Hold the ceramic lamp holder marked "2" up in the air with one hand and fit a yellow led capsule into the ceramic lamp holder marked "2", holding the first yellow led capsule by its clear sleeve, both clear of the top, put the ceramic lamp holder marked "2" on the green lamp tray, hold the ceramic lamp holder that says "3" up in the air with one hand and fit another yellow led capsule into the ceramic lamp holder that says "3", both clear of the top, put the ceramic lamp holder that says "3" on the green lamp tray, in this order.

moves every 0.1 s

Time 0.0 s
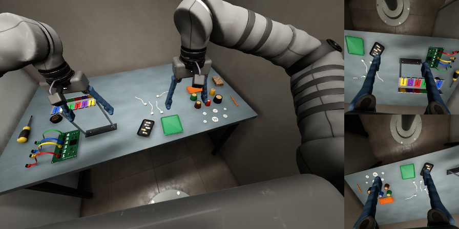C551 R513584327500600500402500478124e593543327 L424593320500600500402500478124e360539268

R500500500500500500460
R499502504499503502460
R498505510496507505460
R493513523492515511500
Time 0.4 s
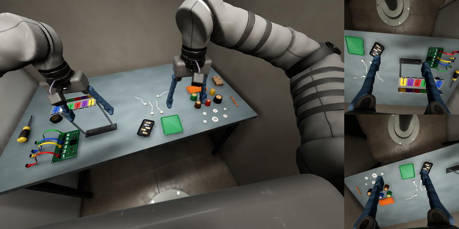C551 R513585328498600499402498481113e594544327 L424593320500600500402500478124e360539268

R488521538488524516460
R484528551484532520460
R481533559482537520460e504562493
R478536563481540520460
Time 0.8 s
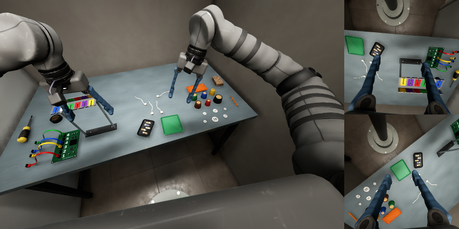C551 R507595346471595485406475523049e597561326 L424593320500600500402500478124e360539268

R475538564481540518467
R473539564481540516500
R471539563482539515500
R470540562482539514500e469545496
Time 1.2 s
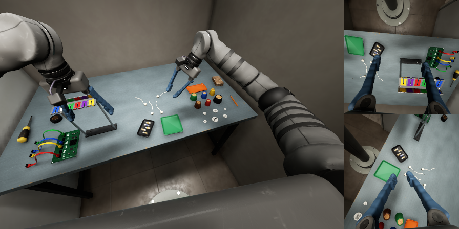C551 R498608368446583483433471568030e591579324 L424593320500600500402500478124e360539268

R469541562482538513500e464542496
R467542561482537512500e459538496
R466542560483536512500e456533496
R465543558485536512500
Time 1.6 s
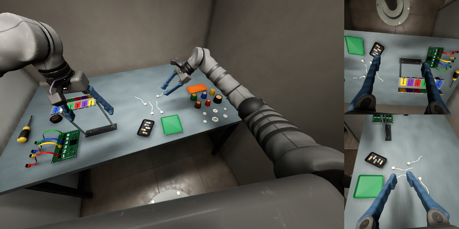C551 R487622389430571492472483594030e577591324 L424593320500600500402500478124e360539268

R465544557486535512500
R465546555488534512500
R465547551490532511500
R471543540493526509500
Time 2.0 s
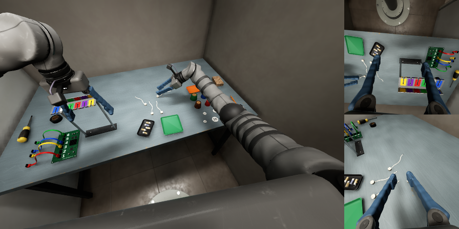C551 R475638407421560510511497599030e560597323 L424593320500600500402500478124e360539268

R479535526496518506500
R489522514499510503500
R495511507
hold
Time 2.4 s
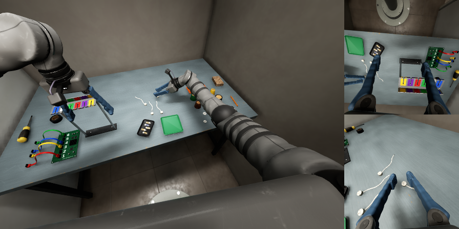C551 R471646412420557518522500597030e552598322 L424593320500600500402500478124e360539268

hold
hold
R499500500500501500500
hold
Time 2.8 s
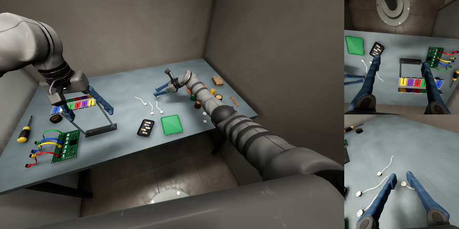C551 R471646412420557519523500597030e552599322 L424593320500600500402500478124e360539268

R500501500
R500505501
R500510502
R499514502
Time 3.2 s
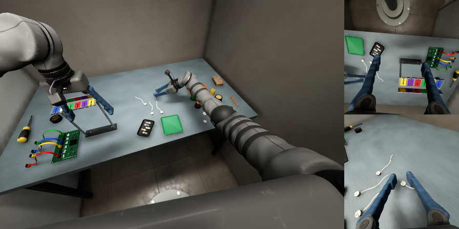C551 R471648412420557519524500597030e551599322 L424593320500600500402500478124e360539268

R500515501
R500514500
R500512500
R500509501
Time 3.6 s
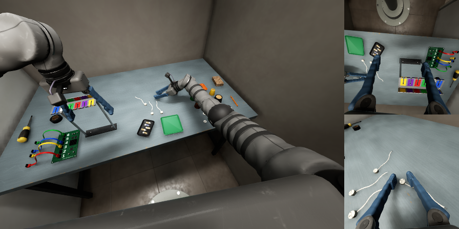C551 R471652412420557519523500597030e548597322 L424593320500600500402500478124e360539268

R500506500
R500504500
hold
R500504500500500500490
R500504500500500500490
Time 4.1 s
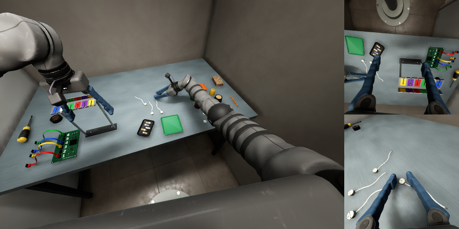C551 R471653413420557519523500597029e547597322 L424593320500600500402500478124e360539268

R500504500500500499490
R500504500500500499500
R499503499500500500478
hold
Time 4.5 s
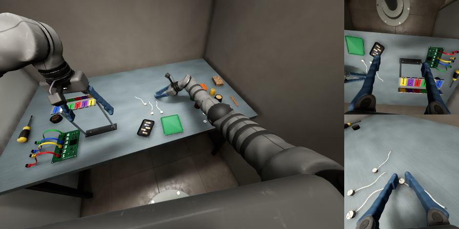C551 R471653413420557519523500597020e547596323 L424593320500600500402500478124e360539268

hold
hold
R500503500
hold
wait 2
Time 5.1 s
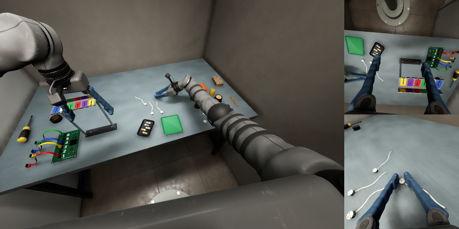C551 R471653413420557519523500597015e547597322 L424593320500600500402500478124e360539268

R500495500
R500484500 L501500501500499500460
R500462501498502500500e516507498 L507498506501495498460
R501445501496504502500e520505499 L516496514502488495460
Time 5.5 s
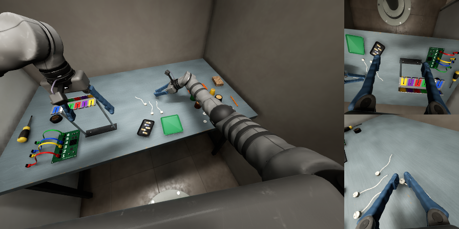C551 R471645413421557520525501597015e550598322 L425593321501600501403501475124e360539268

R502436501492509504500e522505499 L531494529504476490500
R504436501489513507500 L543492542505466486500
R506441500487516509500 L551492552505459482500
R508448498486517510500 L553492556504457479500
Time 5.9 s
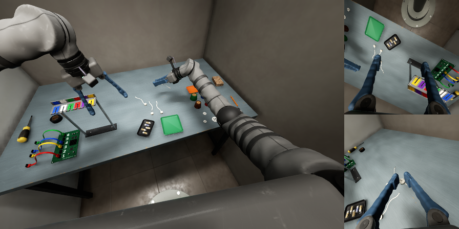C551 R472626413420555524537513592015e558600321 L437591332513599507418514445122e365538276

R509453496485518511500 L552494557502457476460
R510455494485519513500e513515490 L550495558500458474460
R513457492484519514500e512518487 L548497559498460472460
R515459490484520516500e510520485 L547499561496461470461
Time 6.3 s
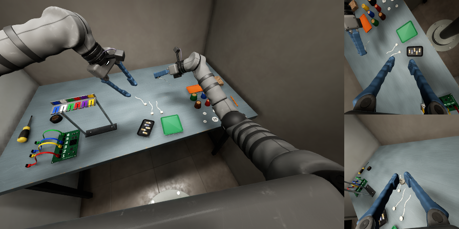C551 R476610411419549533553535578015e563604318 L455589352534592518461531413042e372541285

R517461487484520517500e510522483 L546502562493463468500
R519462484484520518500e507524480 L545504563491465467500
R522463481483520520500 L543507564488468465500
R524465479483519521500 L542509564486471465500
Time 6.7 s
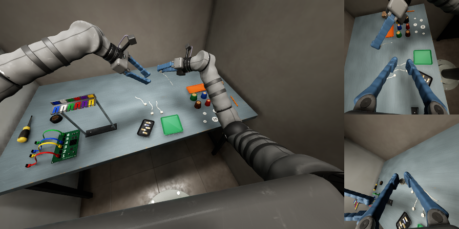C551 R483595405420538546559563551015e566613312 L473590376560575528517522404027e379550293

R523470479485517521500 L540511560486477467500
R521476480488514518500 L539512553487483472500
R514485486493509512500 L532507538491490481500
R507492492496505507500 L524501524
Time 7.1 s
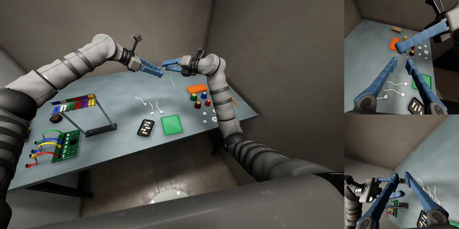C551 R490587399421529554552579533015e566620303 L486594393575560529538498407027e392561302

L514498511
hold
hold
hold
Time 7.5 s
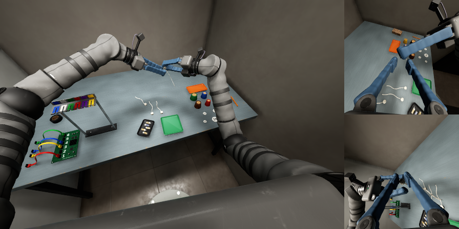C551 R490587399421528555550580532015e566621303 L488593394575559530539498408027e395562304

hold
L502498502
L505496503
L507494503
L507495503
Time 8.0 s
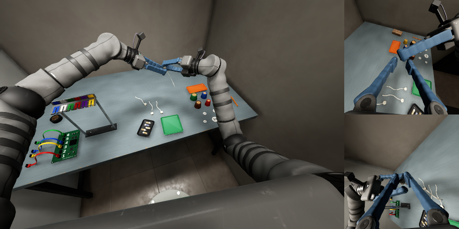C551 R490587399421528555551580532015e566621303 L489592395575558530539498408027e396562304

hold
L502499501
hold
L500500500500499500473
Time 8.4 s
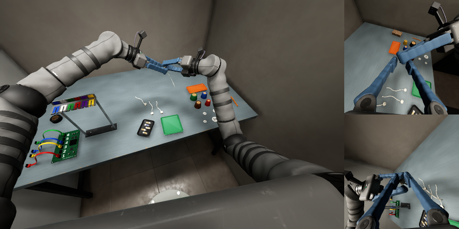C551 R490587399421528555551580532015e566621303 L490591396575559530539498408027e397561305

hold
hold
hold
hold
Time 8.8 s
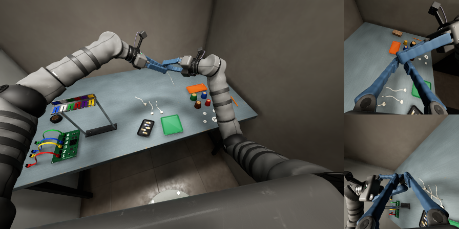C551 R490587399421528555550580532015e566621303 L491591395575559531539498408015e397561305

hold
hold
hold
R500500500500500500512
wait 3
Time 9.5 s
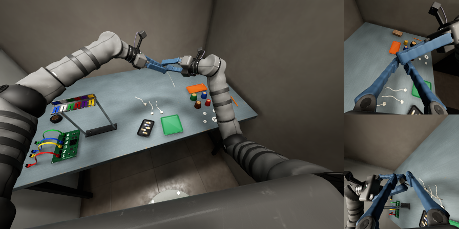C551 R490587399421528555550580532027e566621303 L490591396575559531540498408015e397561305

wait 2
R504498500
R509495499
R516492493501499498500 L498500499500501500500
R522492483503497495500 L495501497501503500500
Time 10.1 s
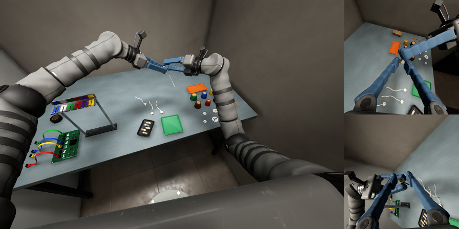C551 R494585397421528555551579533027e568621303 L490591395575559531539498408015e397561305

R518499468506494491500e529502491 L490502493502506501500
R508513454509490487500e531507483 L484504489503509503500
R494527444512487483489e529511477 L480505486504512505500
R484536441514484482500 L478505486504513505500
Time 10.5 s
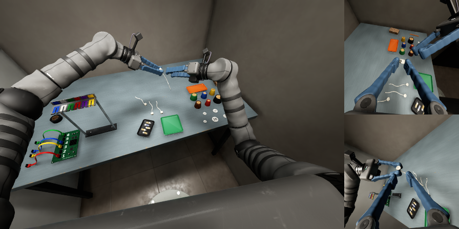C551 R496590382421535550559566547027e578623298 L485592392576560525529503404015e395562303

R478541443516483481500 L478505485504514506500
R474544447517481482500 L478506485504514506500
R472546450518480483500 L478506485504514506500
R471548453518480484500 L477506486503514506500
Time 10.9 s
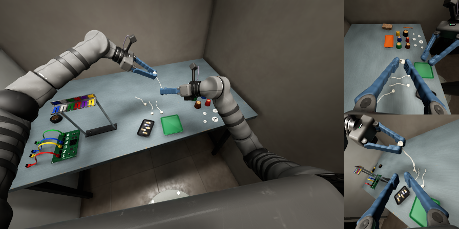C551 R488603366420542542559544568016e586626290 L478594387575564517515509402015e392563302

R469550456518480485500e508507483 L477506486503513507500
R468552460519479486500e504507486 L478506486503513507500
R467553465520479487500e500506489 L479506486502513507500
R467555469520479487500e498505491 L479505487502513507500
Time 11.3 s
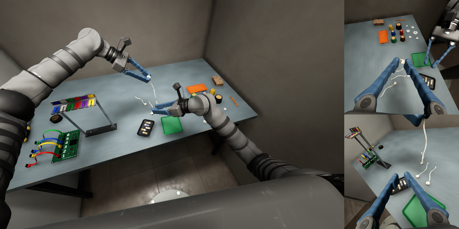C551 R476623351419549532543513590016e588628284 L469596382572570507496514401015e390562301

R468556473519480489500 L481505488502512507500
R470556477517481491500 L482504489502511507500
R476549484513485493500 L486503491501509505500
R484538491509490495500 L491502494500506504500
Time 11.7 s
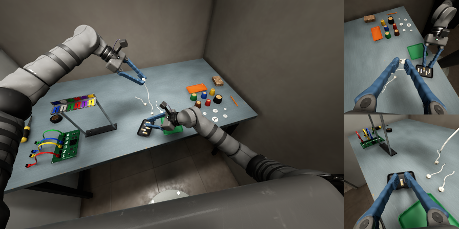C551 R466641343418552524523491597016e586630282 L463598378567574500483515403015e390560301

R492523495
R497512498502498499500 L499501499500501501500
hold
L500500500
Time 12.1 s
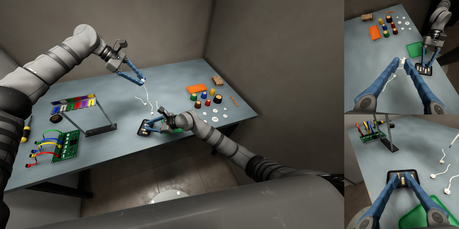C551 R465646343418553523520488597016e585631282 L463598378566575499481515403015e390559301

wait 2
R500504502500499500500
R500508503500497500500
R500511504
R500511503
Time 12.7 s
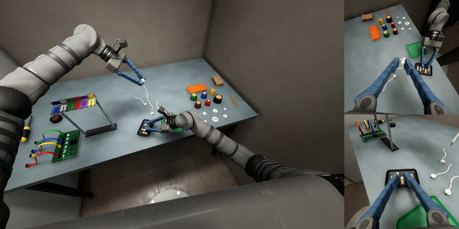C551 R465648343418553522518488598016e585630283 L463598378566575499481515403015e390559301

R500509501
R500508500
R500506500
R500505499
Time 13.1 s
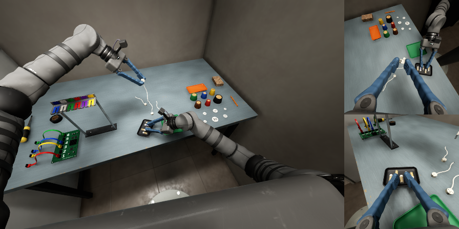C551 R465651344418553521517488598016e585631282 L463598378566575499481515403015e390559301

hold
hold
R500501500
R500501500500500500484
hold
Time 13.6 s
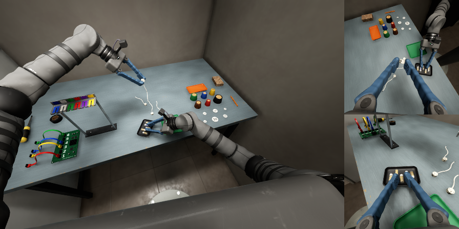C551 R465651344418552521518488598016e585631282 L463598378566575499481515403015e390559301

hold
hold
hold
hold
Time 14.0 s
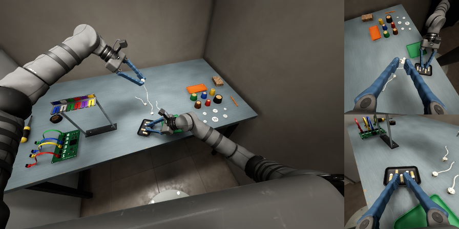C551 R465651344418552521518488598009e585631282 L463598378566575499481515403015e390559301

hold
hold
R500493500
R500484500499500500500
R501466500493500500500 L501501496501500499500
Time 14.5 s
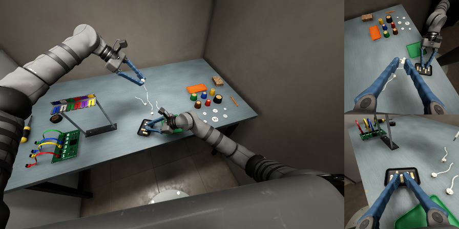C551 R465648343418553521518488598009e585630282 L463598378566575499481515403015e390559301

R503451500486501499500 L503502491502501499500
R508439500475503498500e496477540 L505503484503502497500
R513434500466506497500 L507504478504503496500
R518432499460509495500 L509506473505503495500
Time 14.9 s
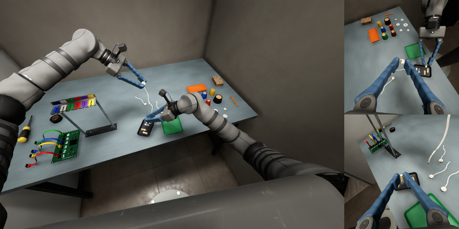C551 R468628344419559509523518596009e585624294 L465599372568573500480519404015e386562298

R522431500458512494500 L510507469505504495500
R526432502459515492500 L511507467506504494500
R529435504461518492500e496461539 L511507466506504494500
R529439509465522491500e496463533 L511508466506504494500
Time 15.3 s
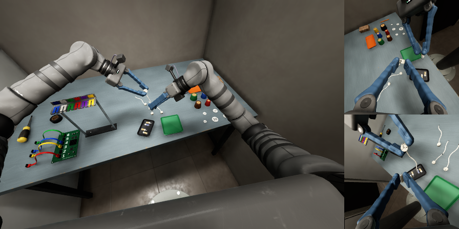C551 R477605345425566494542556572009e584610309 L468602361573569503477528407015e378568290

R524447512469523492500 L510507467506504494500
R510467514479518494500 L508505476
R495487513488511496500 L504503486502502497500
R487501510 L502501495
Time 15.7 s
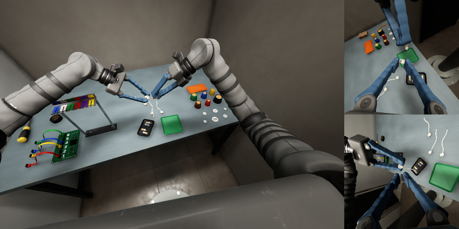C551 R480595349428569492558566547009e581602317 L471603353576565504476533409015e373572284

R488504507
R493504504
hold
hold
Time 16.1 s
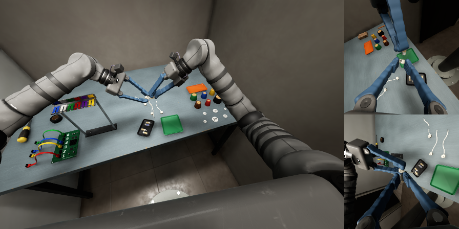C551 R477596350428569492559566546009e578601318 L471603353576565503475533409015e373573284

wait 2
R500500501499500501500
R499500501497500502500
R499501502496501502500
R498501502496501502500
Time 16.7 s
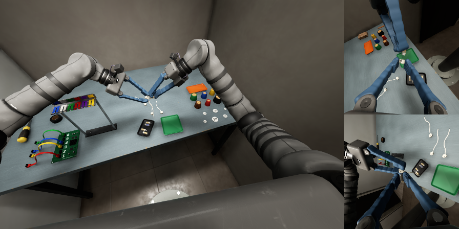C551 R477596351427568491558568544009e578602317 L471603353576565503475533409015e373573284

hold
R499500501499500501500
R500500500
hold
hold
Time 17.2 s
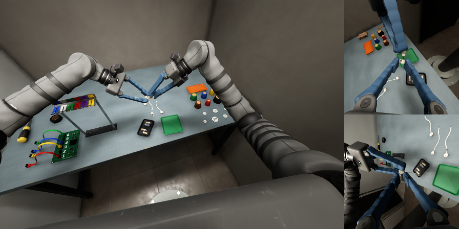C551 R477596351426567490557570542009e578603317 L471603353576565503475533409015e373573284

R500500500501499500500
R500500500502499499500
R500500500503498499500
R500500500504498498500
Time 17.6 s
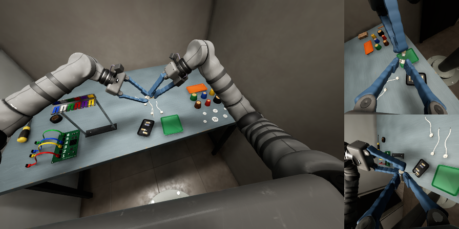C551 R477596351427567490557569544009e578602317 L471603353576565503475533409015e373573284

R500500500504497499500
R500500500504498499500
hold
hold
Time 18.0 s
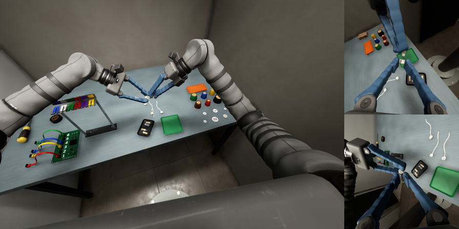C551 R477596351428569491557566549009e578601318 L471603353576565503475533409015e373573284

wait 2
R499500501499500500500
hold
R498501501
R497501501
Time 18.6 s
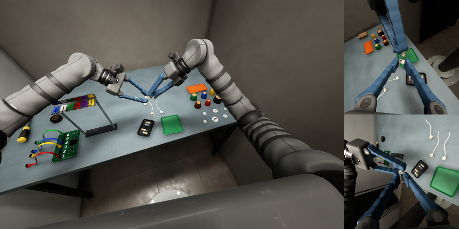C551 R476596351428569491557566548009e578601318 L471603353576565503475533409015e373573284

R496502502
R494503503
R493504504
hold
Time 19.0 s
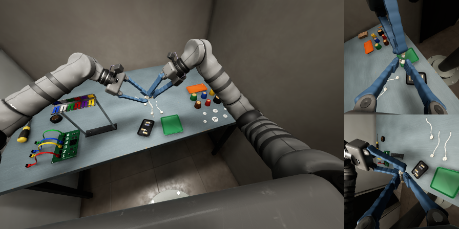C551 R475597352428569490557567548009e577601318 L470604353576565504476533409015e373573284

hold
hold
R499501500503500499500
R500501499504499498500
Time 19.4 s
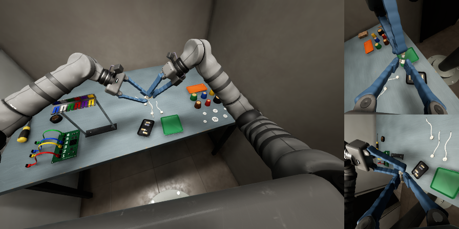C551 R475597352428569490557566549009e577601319 L470604353576565504476533409015e373573283

R499501500504499498500
R496503501
hold
hold
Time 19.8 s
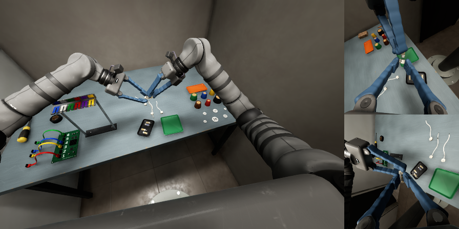C551 R475597352430571492558564551009e577599319 L470604353576565504476533409015e373573283

hold
R499502500497502502500
R501501500493504504500
R499502501
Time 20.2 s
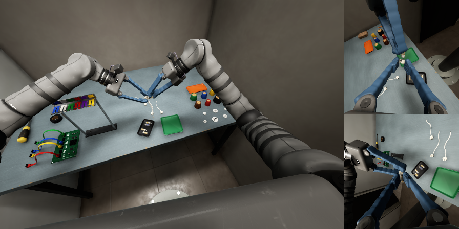C551 R475597352428569491557566548009e577601319 L470604353576565504476533409015e373573284

R497503502
R495503502499501501500
hold
hold
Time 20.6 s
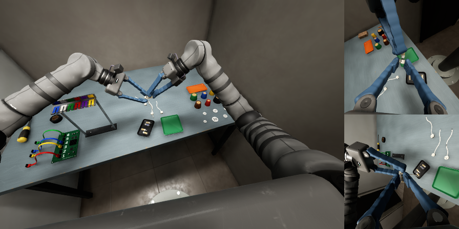C551 R475597352427567489557569545009e576602318 L470604353576565504476533409015e373573283

hold
R497503501
R495503502
R495504502
R495504502
R496503501
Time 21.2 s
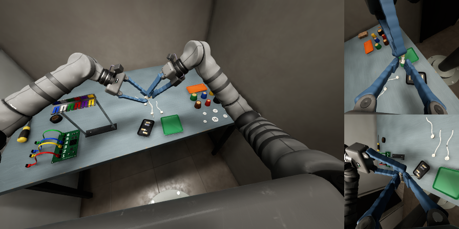C551 R474598353427567489557569545009e576602318 L470604353576565504476533409015e373573284

R498502501
R502500499e499503498
R506498497
R506498496
hold
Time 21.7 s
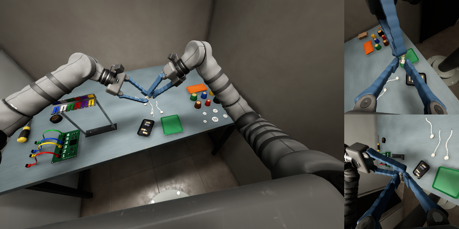C551 R475597352426567490557569545009e576603317 L471603353576565503475533409015e373573284

R502499498
hold
hold
R500500500
R499500501 L498501501500499500513
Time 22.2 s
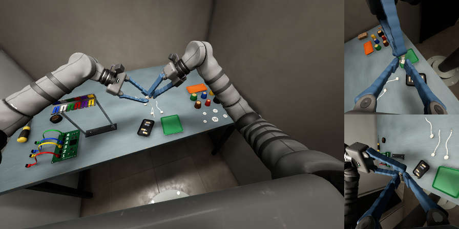C551 R475597352426567490557569545009e576603317 L471603353576565503475533409015e373573284

hold
hold
L499500500
hold
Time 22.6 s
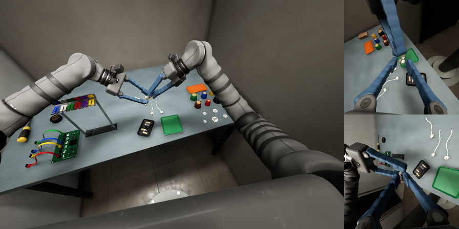C551 R475597352426567490557569545009e576603317 L471603353576565504476534409028e373573283

hold
L499500500
R502499499 L493499501
R505498498499501499500 L487498503
